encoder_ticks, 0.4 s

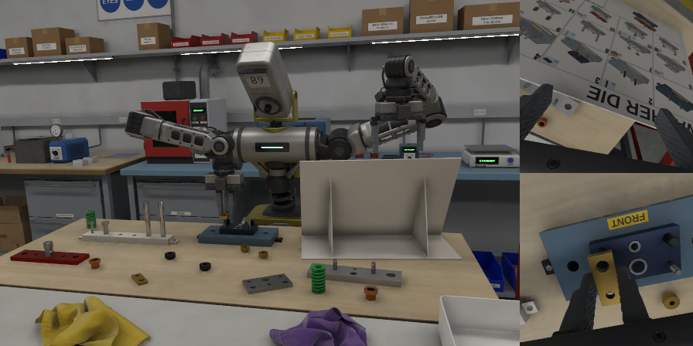R joints 114 38 -107 132 -76 77 -91, 297 -109 89, 0 0 -100, -1 100 0, 23. L joints 162 70 -130 99 -64 115 -134, 335 395 294, 0 0 -100, -33 95 0, 110. Torso joints 391. Base. Camera 1572 344 467, -95 -25 -19, -25 97 -4
3346,2480,834,3550,1178,2919,1013,23,3889,2842,572,3179,1321,3359,526,110,391,0,0,2048

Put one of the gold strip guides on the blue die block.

3344,2485,830,3554,1172,2918,1014,0,3889,2843,572,3179,1321,3359,526,110,391,0,0,2048
